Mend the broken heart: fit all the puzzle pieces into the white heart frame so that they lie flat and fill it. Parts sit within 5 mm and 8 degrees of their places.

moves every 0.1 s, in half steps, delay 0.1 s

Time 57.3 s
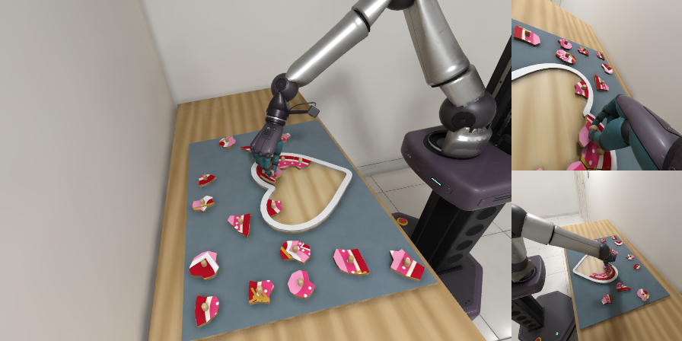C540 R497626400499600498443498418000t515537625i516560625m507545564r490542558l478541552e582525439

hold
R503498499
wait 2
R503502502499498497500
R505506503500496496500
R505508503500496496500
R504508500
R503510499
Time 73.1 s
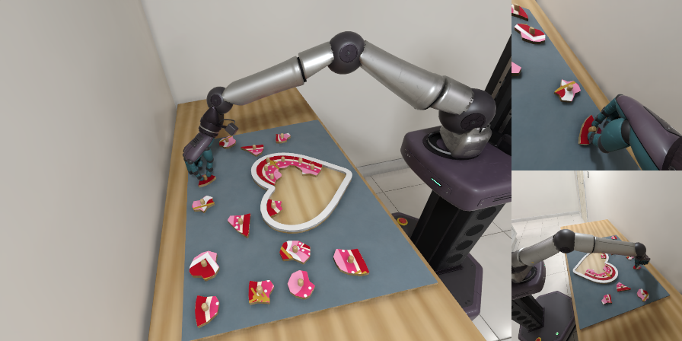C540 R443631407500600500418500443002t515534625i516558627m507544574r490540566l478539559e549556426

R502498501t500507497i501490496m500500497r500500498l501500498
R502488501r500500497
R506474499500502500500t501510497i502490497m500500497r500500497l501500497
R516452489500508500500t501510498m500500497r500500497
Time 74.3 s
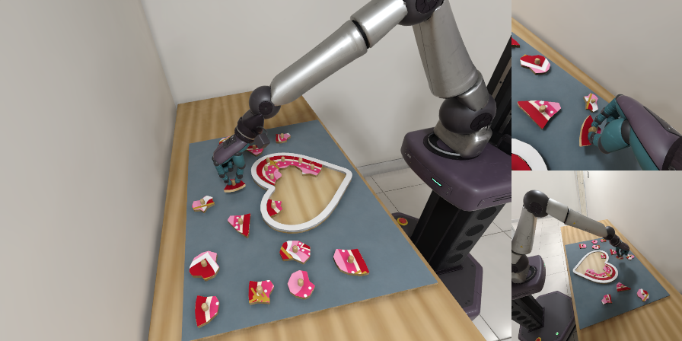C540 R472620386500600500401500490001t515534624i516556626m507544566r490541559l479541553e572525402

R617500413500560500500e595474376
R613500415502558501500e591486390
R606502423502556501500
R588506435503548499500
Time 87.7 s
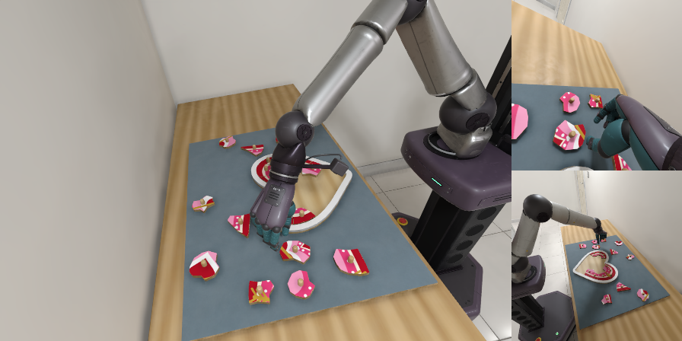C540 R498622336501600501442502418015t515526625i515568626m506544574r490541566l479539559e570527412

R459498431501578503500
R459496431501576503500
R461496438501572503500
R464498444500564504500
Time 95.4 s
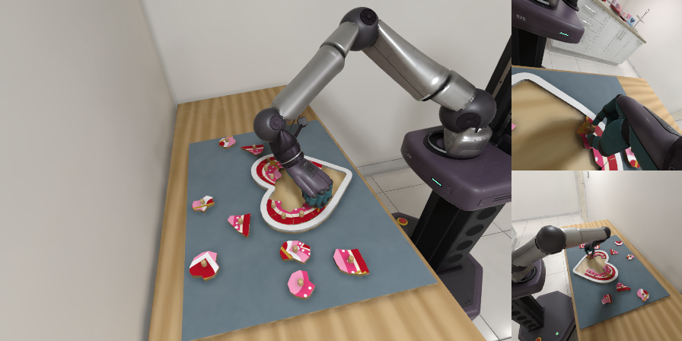C540 R523628369500600501580501440011t515528624i515564626m507544565r490542558l478541553e559546438

R482462498500522500500l501498503
R462468497500544500500m500500504r500500503l501498503
R443480492500566500500r500500502l501499503
R430490491499580502500m500500502r500500502
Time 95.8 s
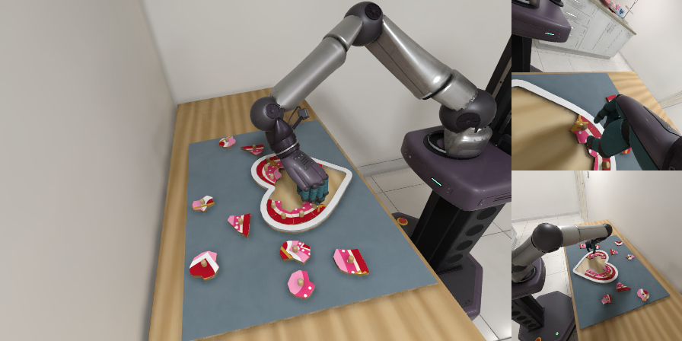C540 R517622368500600501564501424014t515526624i515567626m507543572r490541564l479539557e562543438

R425496491499584502500r500500502l500500502
R424498489499584502500m499501502r500500502
R424498489499584502500
R424498489499584502500
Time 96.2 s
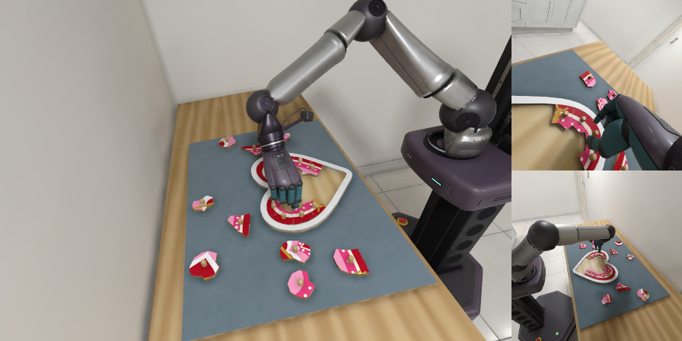C540 R505621366500600501525501403014t515526624i515567626m506543573r490541566l478539559e564541438

R425498491499586502500
R425500491499586502500
R427498489499584502500
R425498491499584502500
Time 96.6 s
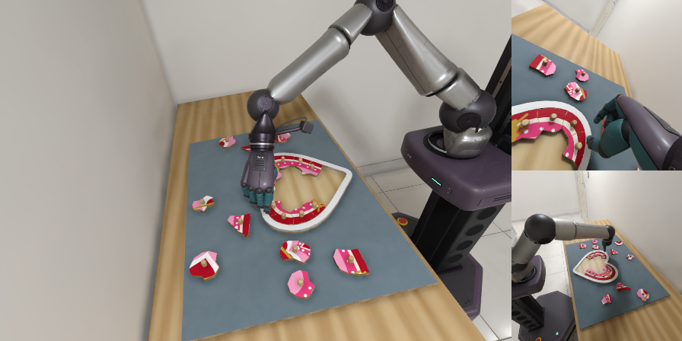C540 R492621364501600500474501404014t515526624i515567626m506544574r490540566l478539559e565536434

R427500489501584503500
R431502489501578503500
R440504490501568503500
R455512493499552502500
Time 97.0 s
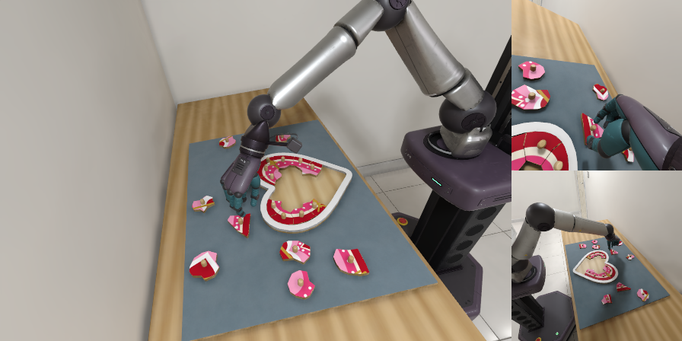C540 R478622362501600500428500431014t515527624i515567626m506544574r490540566l478539559e566530418

R470520495501534503500
R487524499502518501500
R496520500
R502512501
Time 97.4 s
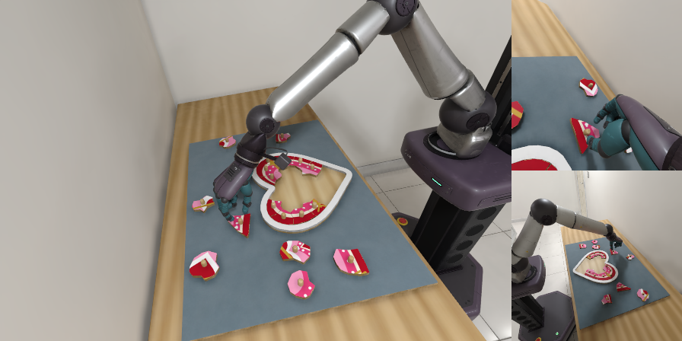C540 R474625361500600500418500443014t515527624i515567626m506544574r490540566l478539559e566530411

hold
hold
hold
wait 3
R502514501t500505500i500494500
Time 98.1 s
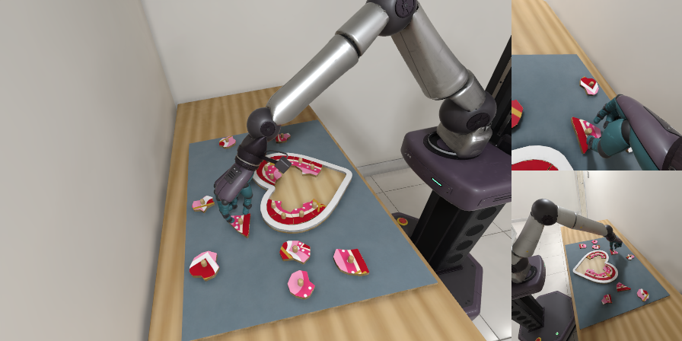C540 R474626361500600500418500443014t515527624i515567626m506544574r490540566l478539559e565531410

R502526501
R502528501t500505500i501493500
R501516503t500504500i501493500
Rt500504500i501493500
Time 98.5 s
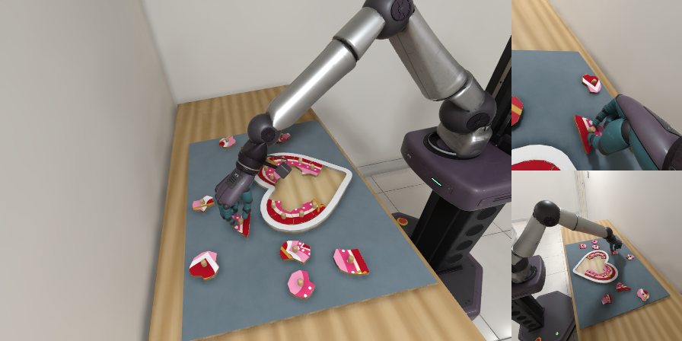C540 R474630361500600500418500443006t515532624i516561626m506544574r490540566l478539559e564532410

Rt500504500i501493500
R502500501t500501500i500496499
R502498501t500505498i501492497m500500498r500500498l501501499
R502488501t501507497i502491496m501500497r500500497l501500497
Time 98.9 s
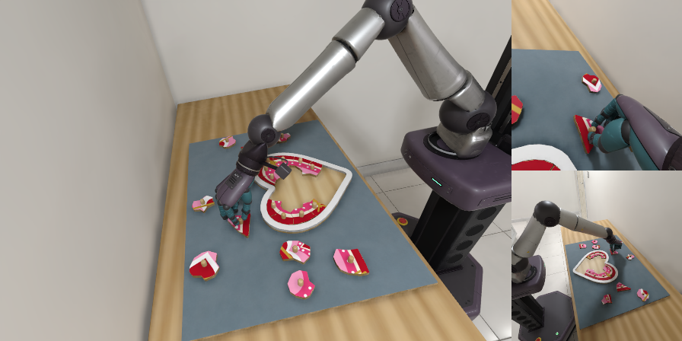C540 R474631361500600500418500443002t515533625i516557627m506544574r490540566l478539559e563532410

R505474503t501510497i502490497l501500497
R517452511499494502500i501491498m500500497r500500497l501500497
R538440522499486502500t501509498m500500497r500500497
R575448545498468499500i501490497m500500497l500500498
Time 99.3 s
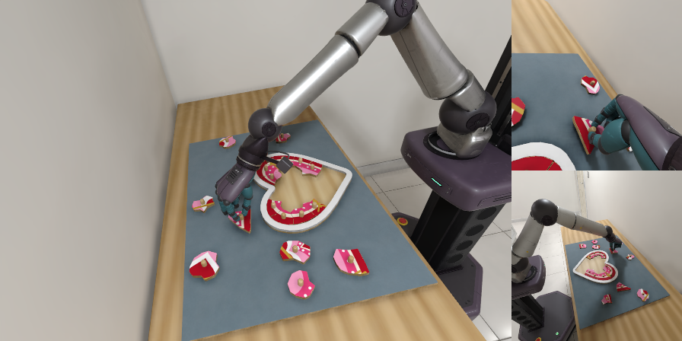C540 R475626362500600500419500442001t515534624i516556627m506544570r490540562l479539556e565531411

R611468568498454499500m500500497r500500497l500501498
R634486583498444499500
R642494586499442502500m500500497r500501498
R645498585500440500500r500501498l500501499
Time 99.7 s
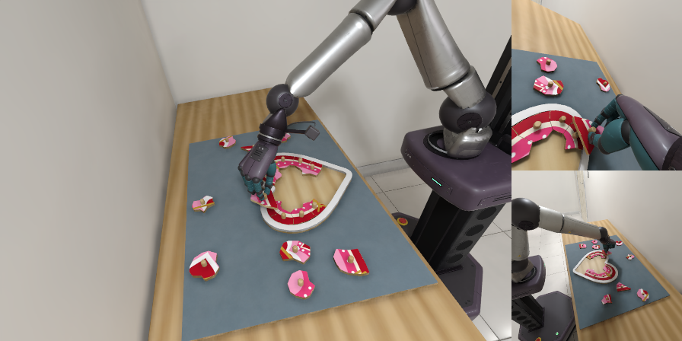C540 R497620376499600500441499420002t515533624i516556626m506544566r490540559l479540553e579525434

R643498584500440500500
R643500584498440499500e588508596
R642500583498442499500m500501499r500501499
R632502579498446499500
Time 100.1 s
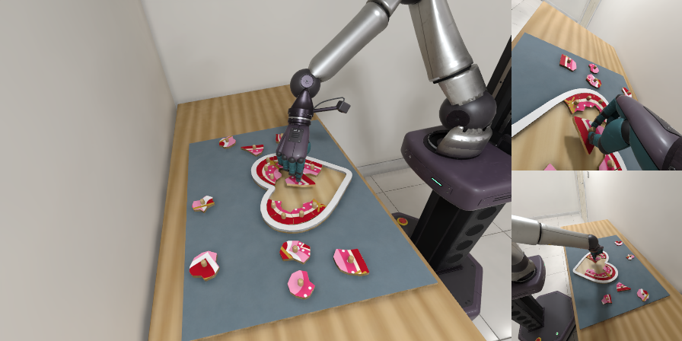C540 R518620388499600500468499405002t515533624i516556626m506544565r490541558l478541553e591524447

R617506570499452497500
R588516551499462497500
R560524533499474497500
R531526518
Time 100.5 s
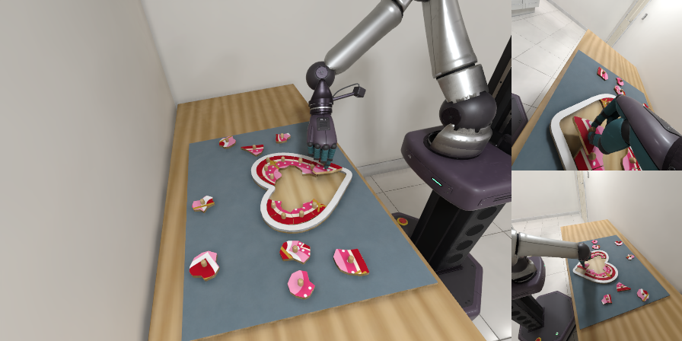C540 R537622400499600499495499400002t515533624i516556626m506545564r490542557l479541553e604526457

R514522509
R503514502
hold
hold
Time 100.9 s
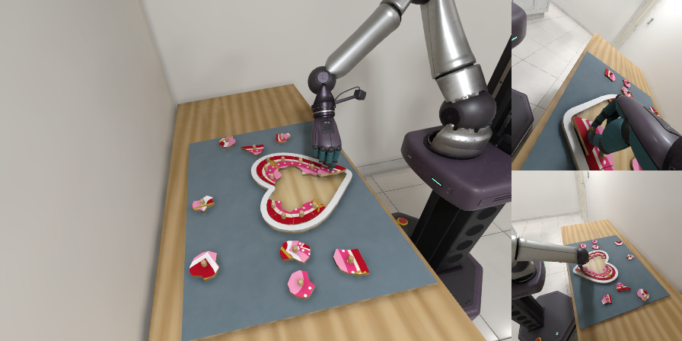C540 R539626401500600499499499400002t515533624i516556626m506545564r490542557l479541553e604528460

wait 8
R502502497497502501500
R502504497494504501500
R502508497
R501510498
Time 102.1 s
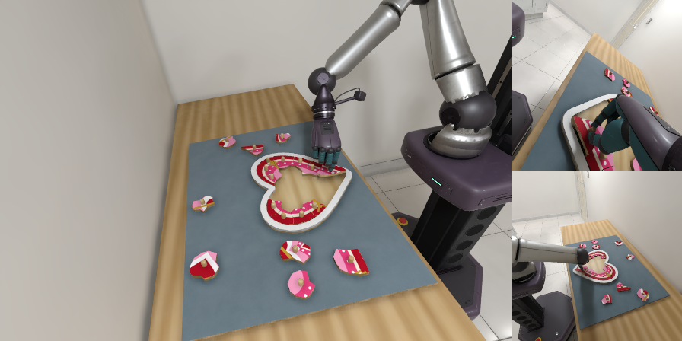C540 R539626401500600497497497400002t515533624i516556626m506545564r490542557l479541553e604528460

R501512498498500499500
R501512498
R502510504500498500500
R502506508500496500500
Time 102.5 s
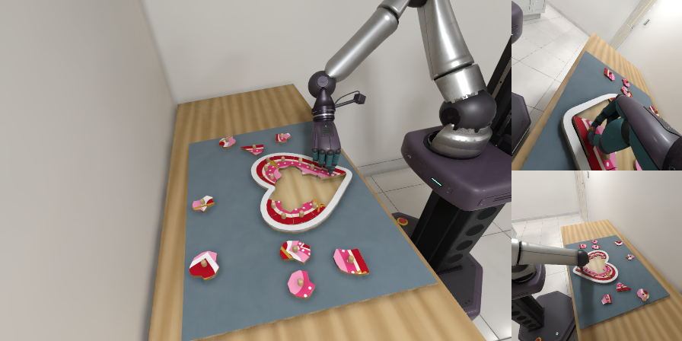C540 R539628401500600496497496400002t515533624i516556626m506545564r490542557l479541553e603530462

R500502507
R500502504
hold
hold
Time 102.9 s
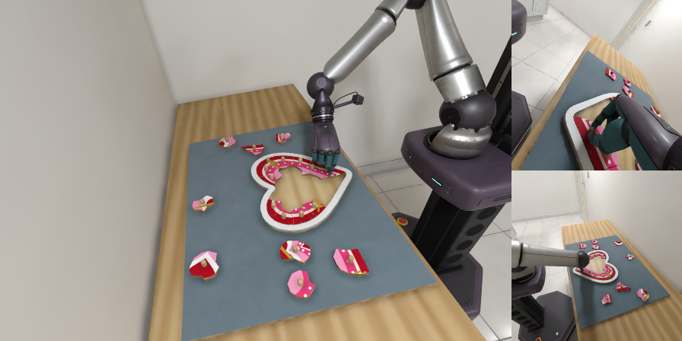C540 R539629402500600496499496400002t515533624i516556626m506545564r490542557l479541553e603531463

hold
Rt501504499i501496498
R503496499t501500500i500499500
Rt500498500i500502500
R501492498t500496500i500504500
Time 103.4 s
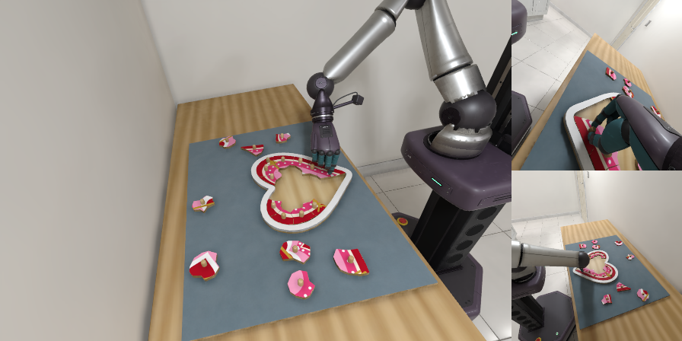C540 R539629402500600496499496400003t515533624i516557626m506545564r490542557l479541553e603531463

R500486500t500490500i499513499m500500502r500500502l500500502
R499476502i499512499m500499505l500499504
R488466511500508500500t500497500i499507499m500500504r500497504
R472462522500520500500t500502500m500499506r500497504l500500503
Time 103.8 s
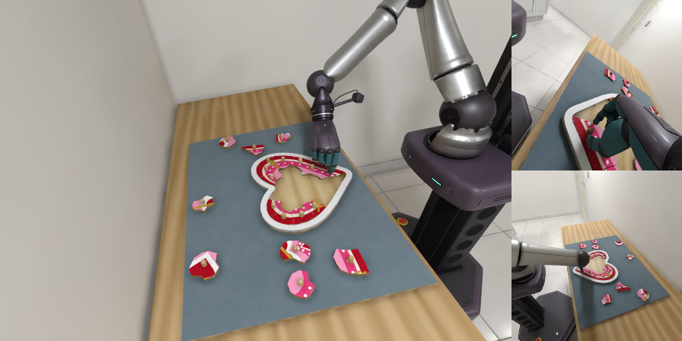C540 R539627402500600496499496400016t515524625i515567626m507545566r490542559l478540554e604530462

R438470546503540499500i500499500m500499505l500500502
R408480567503558499500r500500502
R388492583504570498500m500500502r500500502l500500501
R380496588501574498500l500500501
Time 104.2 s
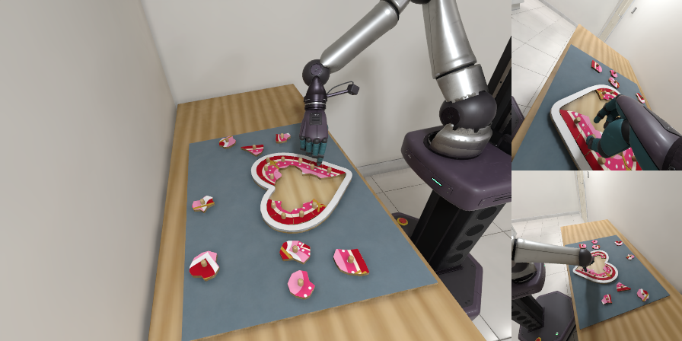C540 R527622410500600497473497404014t515526625i515568626m507543573r490539563l478540558e604527459

R380498588501576498500m500500501r500500502
R380500588503576499500r500501502l501499501
R381500586504576500500l501499501
R383498584504574500500
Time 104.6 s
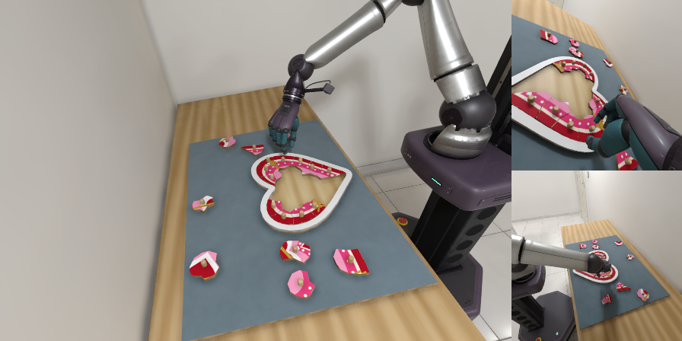C540 R508621424501600497438498422014t515526625i515568626m507543574r490539565l478540559e599528457

R390500580503570502500
R406504570503562502500
R429514552502546501500
R454522535502532501500
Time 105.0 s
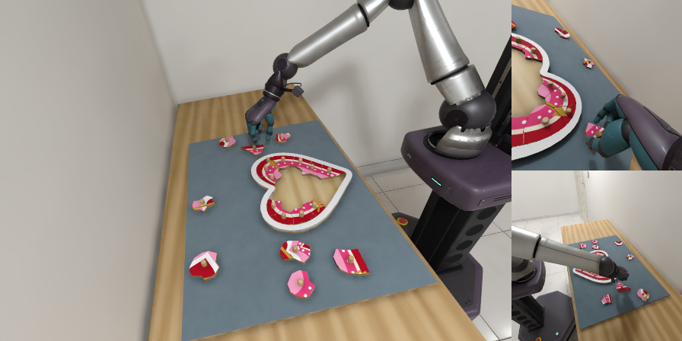C540 R489622438500600499411500455014t515526625i515568626m507543574r490540566l479539559e589528451

R477524518
R491520506
R499512502
hold
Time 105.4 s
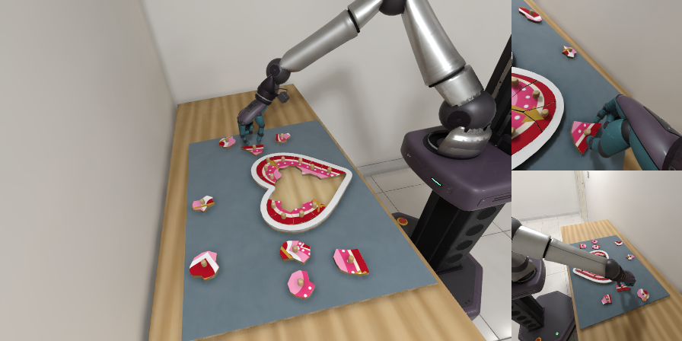C540 R482626443500600499405500468014t515526625i515568626m507543574r490540566l479539559e584530450

hold
hold
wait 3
R504514498t500506500i500495500
R504526498
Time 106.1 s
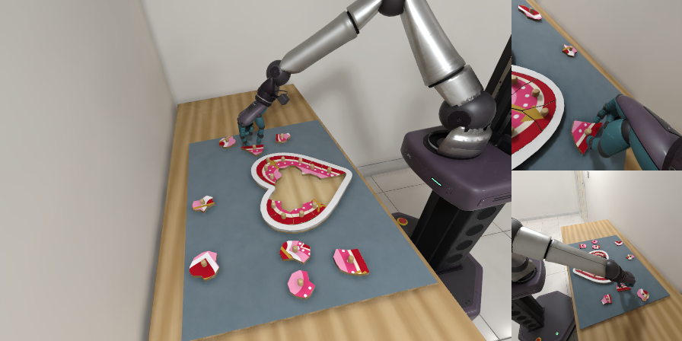C540 R482626443500600500405500468014t515526625i515568626m507543574r490540566l479539559e584530450

R504528498t500506500i500494500
R503516499t500505500i500494500
R503506499t500505500i501494500
Rt500505500i501494500
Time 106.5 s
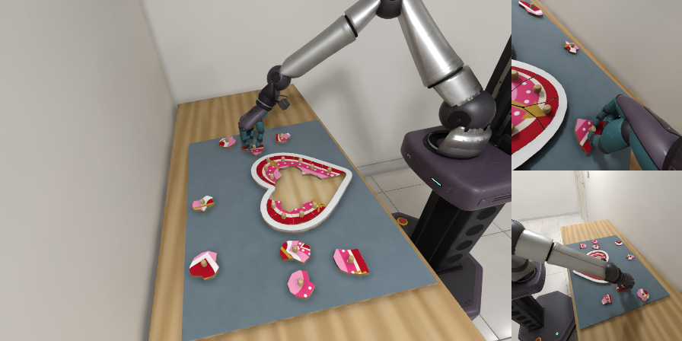C540 R482630443500600500405500468004t515533625i515561626m507543574r490540566l479539559e582532451

Rt500501499i500498499
R501498498t501505498i501494498m500500499r500500499l500500499
R501488498t500508497i501492497m500500497r500500497l500500497
R502472497500502500500
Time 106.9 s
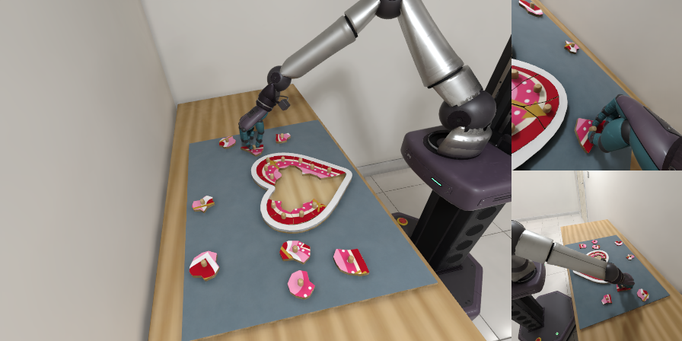C540 R482631443500600500405500468001t515535624i516558626m507543573r490540566l479539559e582532451

R504450493500510500500m500500497r500500497l501500497
R509440482500522500500t501507498m500500497r500500497l501501498
R515452465501544498500m500500497l501501498
R522472450503564499500m500500497r500500497l500500498
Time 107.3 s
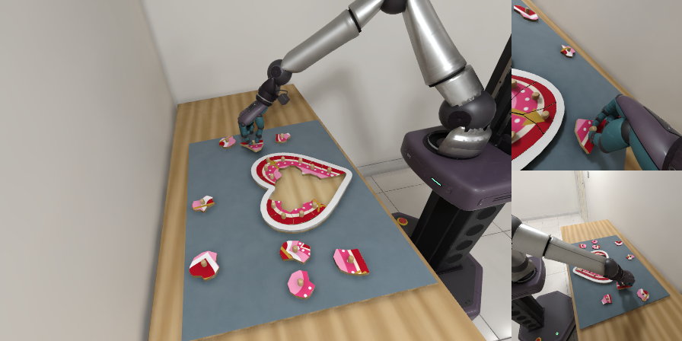C540 R483624441500600500404500473001t515535624i516558626m507543570r491540562l479539556e585528446

R528488444503572499500e504442348
R532492447502568501500m500500497r499501498l500501498e505456354
R534494450502564501500e509472363
R536496452502562501500e509482366
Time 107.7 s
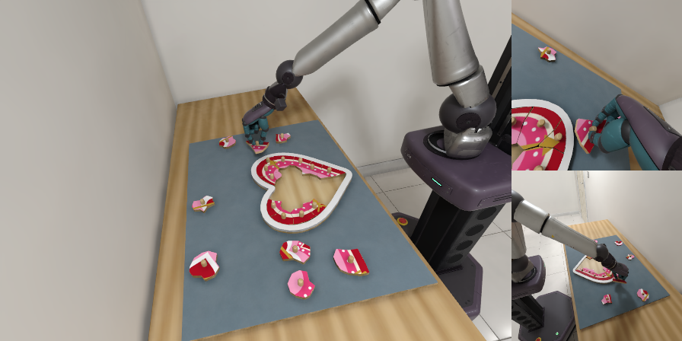C540 R487621433501600500401500511001t515535624i516558626m507544567r490540559l479540553e586518423

R538496451502564501500m500501499r500501499e513490375
R546496451500566500500e518494386
R554498444500572500500e523498394
R565498439502578501500e528502400
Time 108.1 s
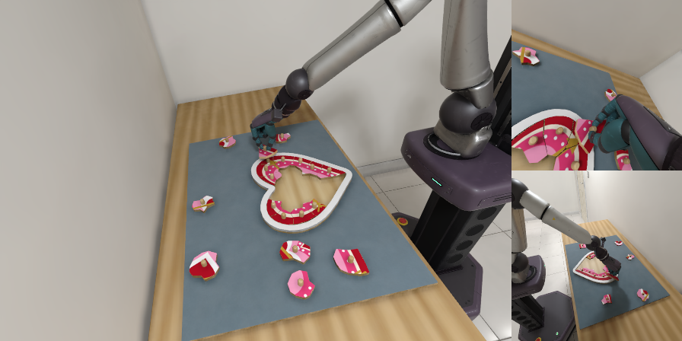C540 R494620424500600500412500548001t515535624i516558626m507544565r490541558l479541553e589515401

R575498434503584499500t502507498r500501499e531504411
R586498432503586499500e531506425
R594500430503588499500e529506440
R603502428503588499500
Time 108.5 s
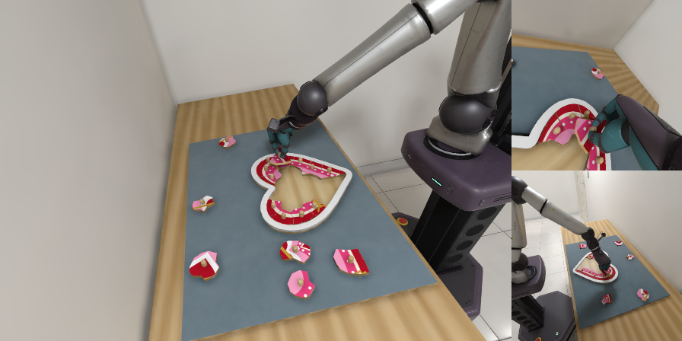C540 R506620413500600500444500583001t516535624i516558626m507545565r490542558l479541552e595515385

R610502428501588498500
R614502428501586498500
R611504433501580498500
R600508443501568498500
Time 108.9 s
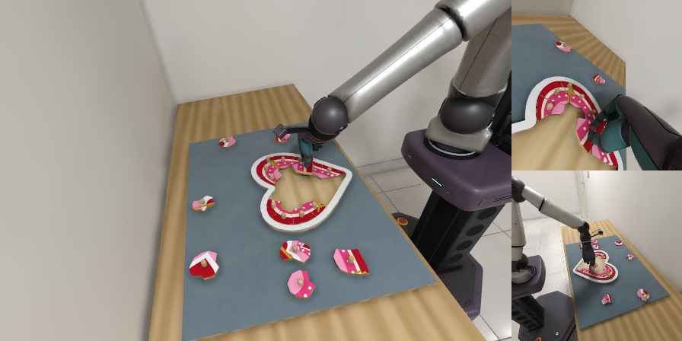C540 R524620400499600501494499600001t516535624i516558626m507545565r490542558l479541552e600516378

R576518458499550497500
R552526474499532497500
R527528487498516496500
R512522496
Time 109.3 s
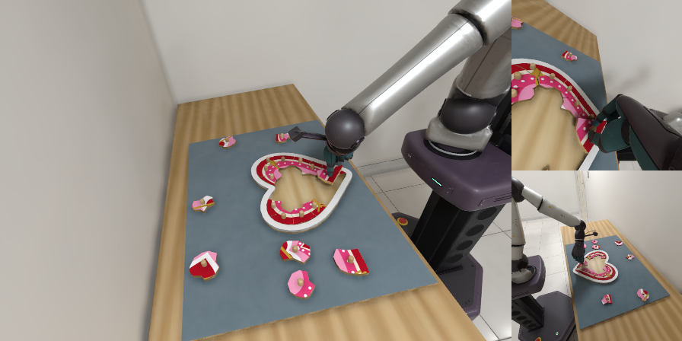C540 R538623392499600502527498596001t516535624i516558626m507545565r490542558l479541552e602516374

R503512502498502499500
hold
hold
R502500501
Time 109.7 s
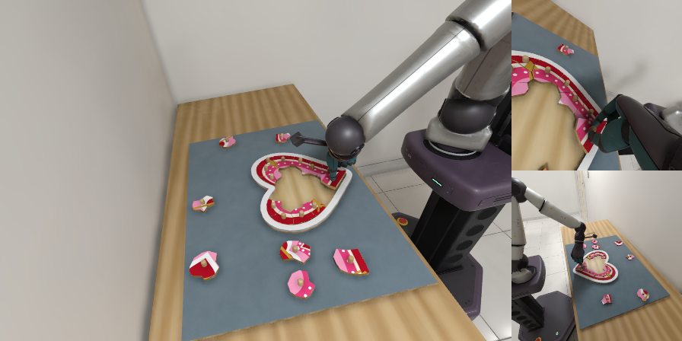C540 R540626391500600502530498595001t516535624i516558626m507545565r490542558l479541552e601517373

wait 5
R502498504
hold
hold
Rt500507498
hold
hold
R501502503497498501500
